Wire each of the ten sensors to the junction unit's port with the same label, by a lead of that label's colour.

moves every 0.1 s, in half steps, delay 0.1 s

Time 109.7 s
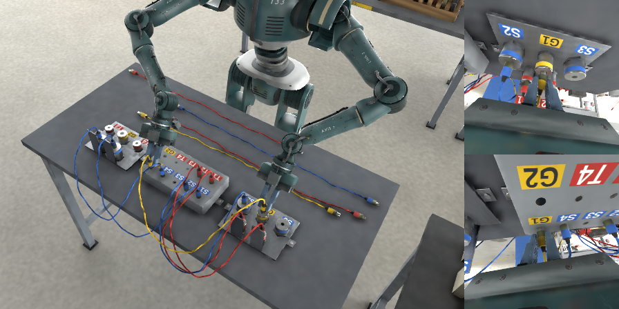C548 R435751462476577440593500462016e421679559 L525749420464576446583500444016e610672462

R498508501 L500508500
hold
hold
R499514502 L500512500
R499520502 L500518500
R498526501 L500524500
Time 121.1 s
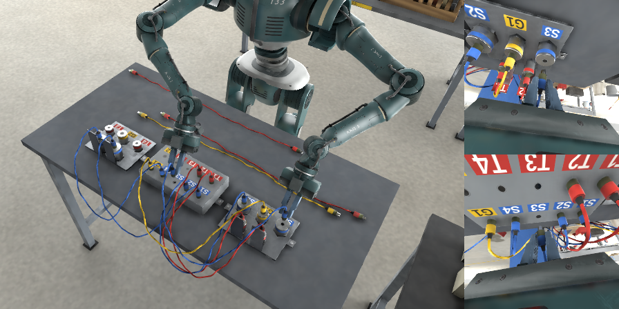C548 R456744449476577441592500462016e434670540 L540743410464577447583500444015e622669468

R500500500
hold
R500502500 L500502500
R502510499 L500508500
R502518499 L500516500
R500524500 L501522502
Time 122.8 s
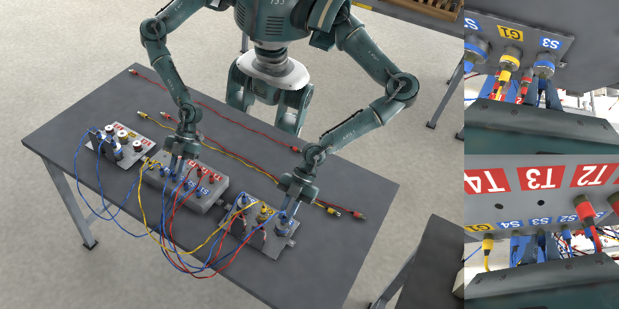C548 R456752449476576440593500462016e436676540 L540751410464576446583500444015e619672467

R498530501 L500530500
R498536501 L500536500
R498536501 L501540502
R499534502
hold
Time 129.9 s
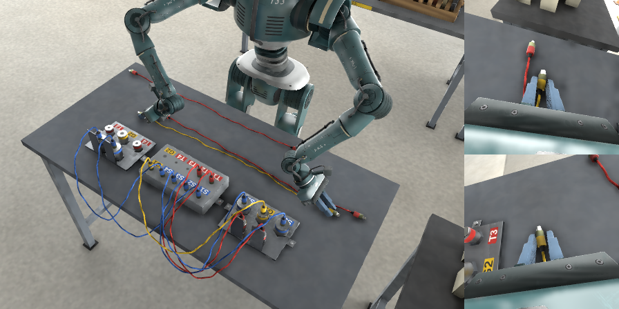C548 R415767542435564542554500584017e420678561 L583766428564564458446499416016e598676459

hold
hold
R501488496496502495500 L499490504503498503500
R503466491493504492500 L493470506507496508500
R509434483487510485500 L481436506509492516500
R513412480484516482500 L471412509511488522500
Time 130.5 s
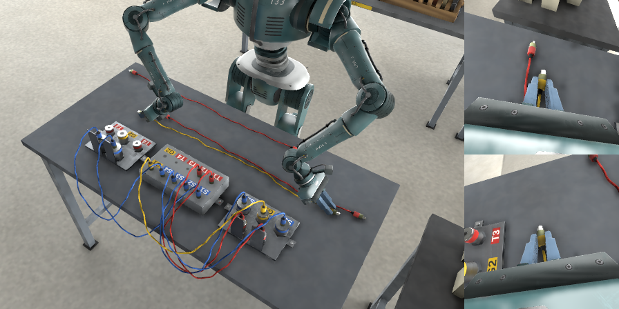C548 R415764541438567541555500583016e418675563 L583764428563567460447499415016e601673459

R506402479479522479500 L459400510512484528500
R495402485473526479500e469430565 L449402511512480532500
R486408488469530480500e473440577 L441410513508476535500
R478412488465532481500e479452583 L438414514507472538500e514482506
R474416491466534483500 L435416513505472538500e516470506
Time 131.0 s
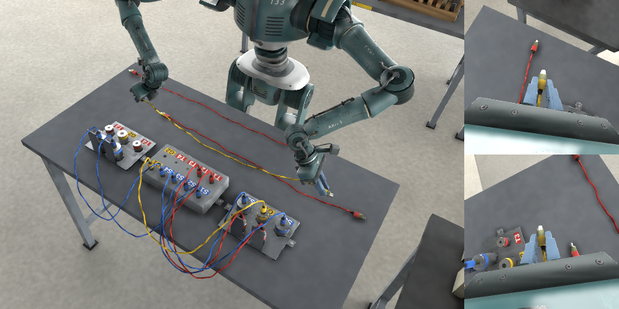C548 R415740536459584535571506570016e410659578 L572739431547585476461495408016e612661461

R472414490466534483500 L433416514505472538500e514466504
R472414490465534481500 L431414514506472540500
R471414488463534482500 L433414514508472539500
R473414487464534484500 L433414512508472539500
R473412485466534483500 L432412510506472540500
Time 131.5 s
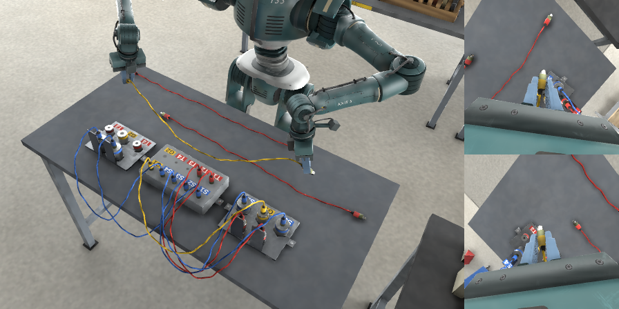C548 R408715533484598512591510539016e408650602 L553715435516598490490492401016e615654463

R471410486465534481500 L430412510505474538500
R469412486465534481500 L430414510505474538500e498480501
R467422481466534485500 L421424509505474536500e486478496
R463440473470534490500 L414440505503474532500e476482490
R455466461474532495500 L398466499500476527500
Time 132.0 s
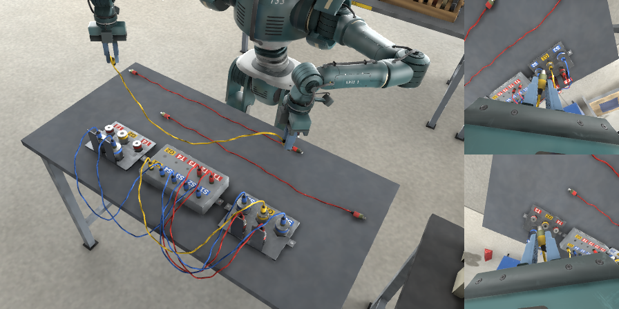C548 R401694529498599486599504510016e410649611 L536695438487599495514497401016e614650463

R448490453477530501500 L384490497496476522500
R445508448480528504500 L373506494493476519500
R442510446483528505500e496496474 L369512493491476519500
R442512446483530505500 L369512493491478519500e407496482
R442510446481530506500 L371512495492478517500
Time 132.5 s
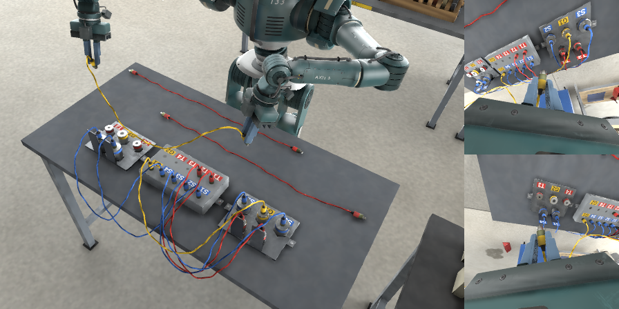C548 R388691517492594468598502482016e409649608 L506691437469594487536499407016e596648457

R444512446481528506500 L371510493492478517500
R447514447483528505500 L374516496491478517500
R466524456483524505500 L384524510491480517500
R493534469485520505500 L398536530492484515500e417512510
R527550486487514506500 L416550554491490513500
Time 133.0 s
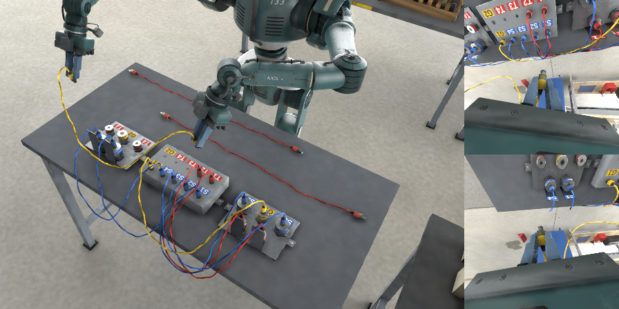C548 R374695504479588457591501458016e408650600 L473695437459588474554500416016e571650456

R551564497489508505500 L432560572491494511500
R565572501489506505500e501516523 L440570587492496509500
R570574502491504505500 L443570588494496508500
R570574504491504505500 L441570589495496510500
R570576504491504505500 L443570588493496511500e431542533
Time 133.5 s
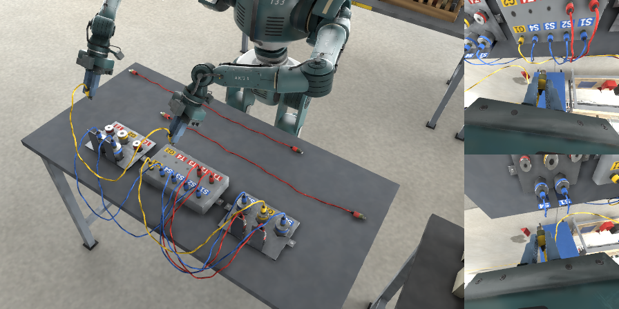C548 R387711502471582450587501450016e408655604 L454710455454582466559500419016e553657460

R564572504491504505500 L449568582493496511500e436542536
R556572504493504504500 L458568569494498508500e446542535
R537570506 L476568547
R520566504498502501500 L489564526
R508562506 L500564515
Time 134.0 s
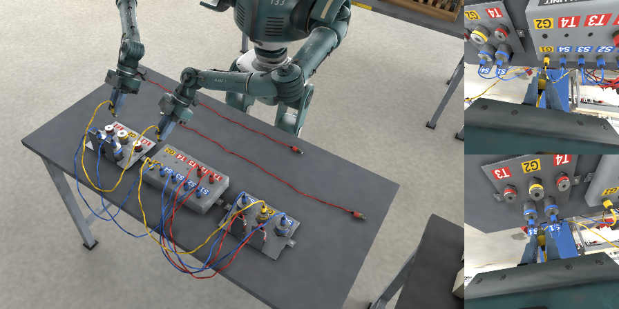C548 R402730503467577446585500447016e408663603 L442728474449576460561500421016e538668468

R504558507 L503558510
R504544505 L504544505
R501528504 L502528501
R501512502 L502514501
R500504500
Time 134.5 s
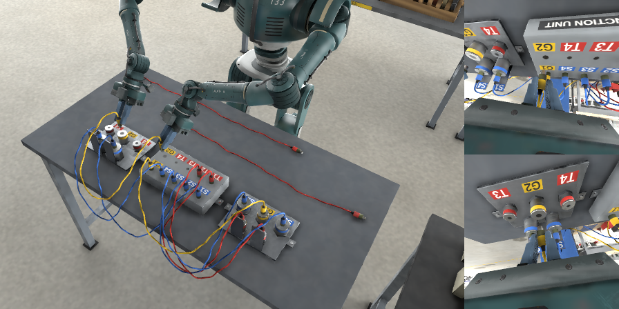C548 R403743505466577446585500447016e409668601 L443741476449576460561500421016e537676471

R500502500 L500500500
hold
hold
L500500500
R500500500 L500502500
R499508498 L502508501e497502503
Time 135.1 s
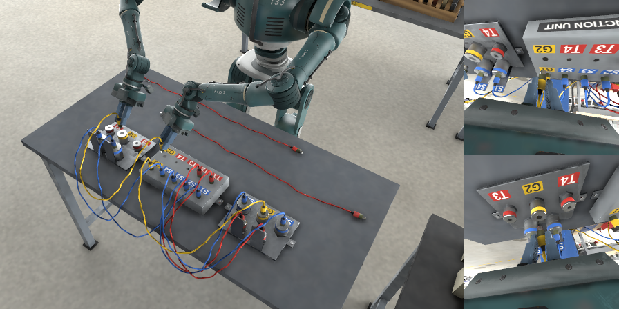C548 R403744505466577446585500447016e409669601 L443742476449576460561500421016e537677471

R499516498 L503516503e501502502
R499524498 L504524505e499510504
R499526498 L504528505e500516506
R499524498 L503524503e498516507
R500520500 L502520501e499512504
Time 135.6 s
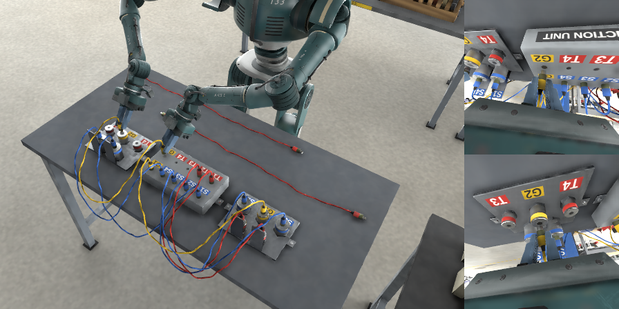C548 R403749504466577446585500447016e409671599 L443747477449576460562500421016e537679472

R500516500 L501518502e499510504
R500512500 L500512500e501504502
R498510501 L500510500
hold
hold
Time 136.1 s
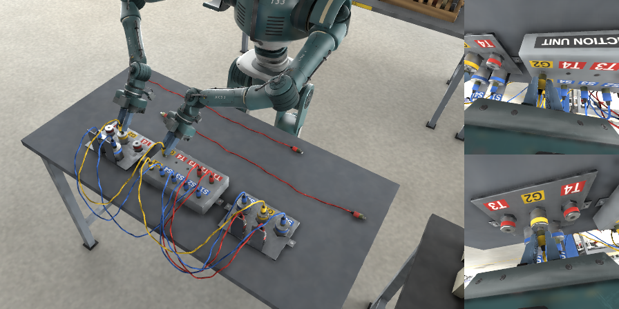C548 R403751504466577446585500447016e409672599 L444749477449576460561500421016e536681473

R498514501 L500514500
R498522501 L500522500
R498526501 L500526500
R498530501502500499500 L500530500502500499500
R498536501 L500536500
R498540501 L500542500
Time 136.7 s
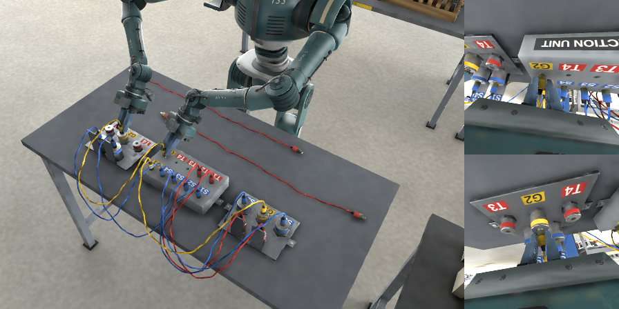C548 R403752504465576445585500447016e410673598 L444750477448575459562500421016e536682473

R498542501
L500534500
hold
hold
R498524501e499496490 L500524500
R498514501 L500514500
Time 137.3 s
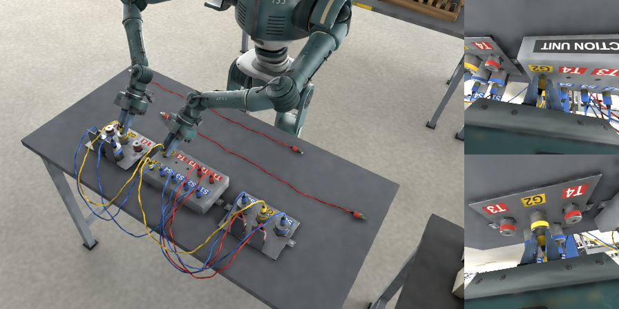C548 R403753504465575444585500447016e410675598 L444751477447574458562500421016e537683474

R498504501 L500502500
R498496501 L500494500
R498494501 L500492500
hold
hold
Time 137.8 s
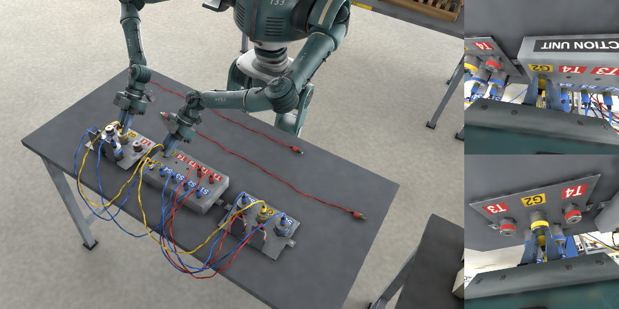C548 R403753504467577446585500447016e409673598 L444751477449576460561500421016e537682473

R498494501501500502510 L500492500500500500510
hold
R501496502
R502502501500500500500 L502504501
R504496507 L506496505
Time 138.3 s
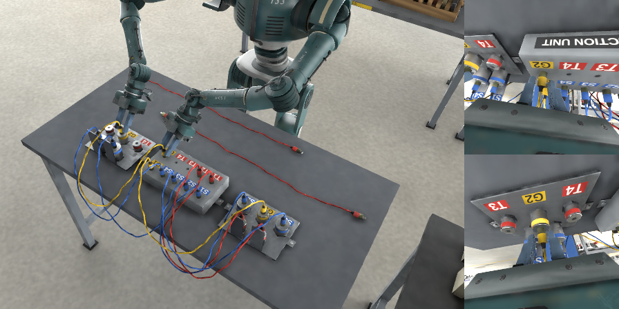C548 R403752504466577446585501447026e409672598 L443750477449576461561500421026e537681473

R511482516503496497500 L514482512501502498500
R519464528509490495500 L532464516504508493500e516468476
R530450537515484494500 L555450517508514485500e532448461
R535448540521478494500 L579450506510518478500e556438450
R537458535529470493500 L601460489512524471500e573440449
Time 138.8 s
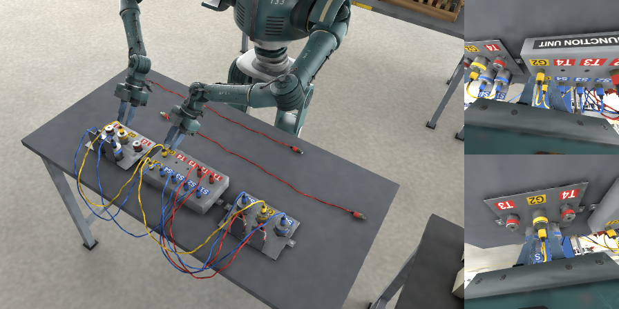C548 R406745509471581448588501453026e409667604 L450743480451580465557499418026e541675468

R537470527535466492500 L614472470513528467500e588438451
R535476521539464492500 L622480460514530462500
R535478519539464492500 L626482454513530461500
R533476519539464492500 L628482454513530461500
R533476521539464492500 L629482455514530462500
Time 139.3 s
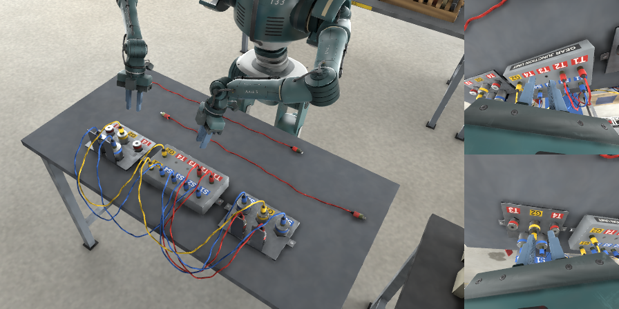C548 R416737516489595470598506481026e408658603 L479736473471594484535495406026e562661457

R533476519539464492500e500474450 L630482453513530461500e552486493
R532486522539464497500 L631490455511528461500
R532496524538466501500 L631498455508528462500
R535508525537466506500 L634512458501528462500e555476502
R535518525535468513500 L632520459497528461500e549478504
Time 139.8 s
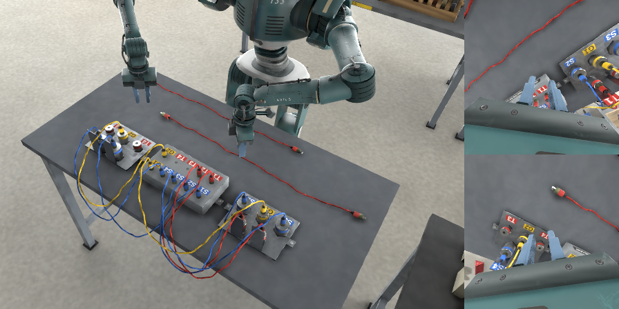C548 R424732522497600502599503515026e408653591 L512732462501600498509498400026e583655455

R535526525534468515500e511500432 L632524459495528462500e550490506
R537526525532466516500 L634526458495528462500e548500507
R536522523532466516500 L631524457493526462500e546496507
R535526527534468515500 L632524459493526462500e551510510
R535524525534468515500 L630524459494528464500e558528514
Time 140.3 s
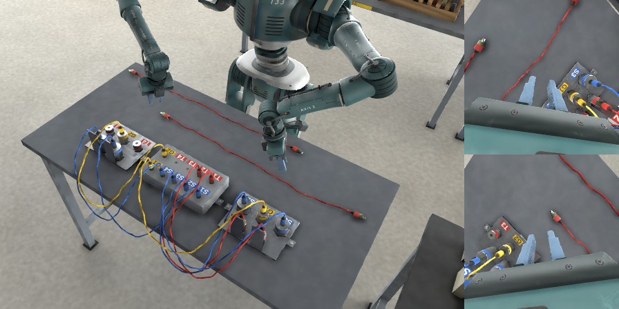C548 R433738529480594528589506545026e412653573 L546738451532594490483495402026e595653456

R534524523532466516500 L630526459495528464500
R533528519530466516500 L625530457494526464500
R527538515529468519500 L615536453490526465500e548540521
R524548512525470522500 L607546453486526469500e549554523
R521552506521472523500 L601552453485524471500e542550523
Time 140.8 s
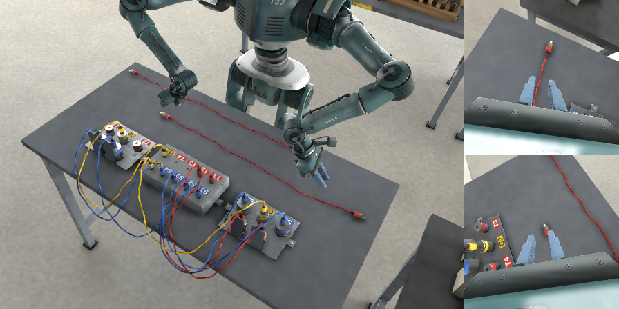C548 R441745535456578543571501570026e421660554 L578746440555579474458499409026e610660460

R516546504516476518500 L580546460487520477500e526540517
R511534501512482513500 L557534473490516482500
R504520501507490508500 L530520483493510492500
R502510501503496503500 L512510492
R501504502
